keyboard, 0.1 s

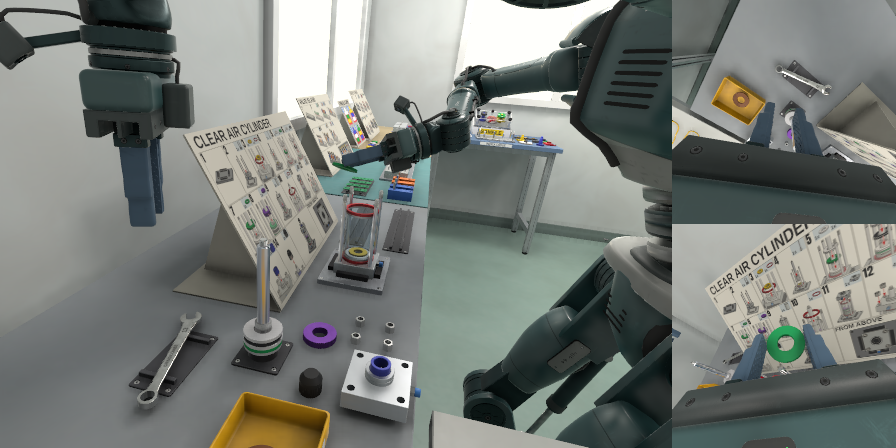R 36 160 740, -94 32 -9, 2 33 94, 49. L -171 133 349, -1 100 -1, -20 1 98, 25. Base. Camera 1143, 3 37 93, 100 -7 0

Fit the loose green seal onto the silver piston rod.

R> a11 r7 s22 i1 q2 l1 x1
